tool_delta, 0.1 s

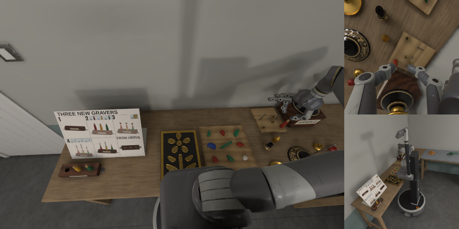R 671 666 483, -4 100 5, -48 -7 88, 29, tips 0 -27 176, 30 125 157, 0 25 178, -30 125 157. Base. Head -6 54. Camera 834, 0 81 58, 100 0 0

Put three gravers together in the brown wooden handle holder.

R464482524501498500501t500500500i500500500m500501500r500500500 B500500500 E500500
